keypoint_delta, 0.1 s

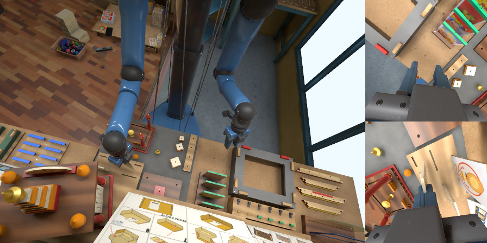R -158 850 219, 1 100 -2, -43 -2 -90, 4. L 331 788 295, 8 97 -24, -95 0 -30, 35. Base. Camera 1822, 11 89 45, 99 -13 0

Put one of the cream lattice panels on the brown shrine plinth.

R494489533501500496499501507 L500500500 B500500500
